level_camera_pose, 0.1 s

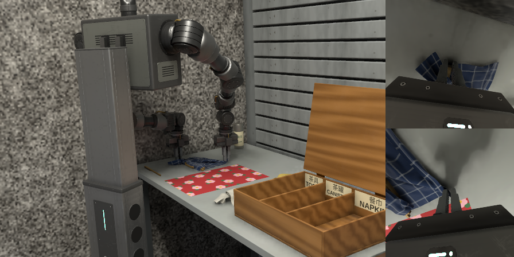R 132 610 2136, -1 100 5, 94 -1 33, 7. L -107 623 2208, 0 100 0, 87 0 49, 11. Base. Camera 639, -1 21 98, 100 6 0
R533653784499600505594499533007 L473656802500600500587500549011 B500500500

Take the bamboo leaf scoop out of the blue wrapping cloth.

L474656802500600500588500547005
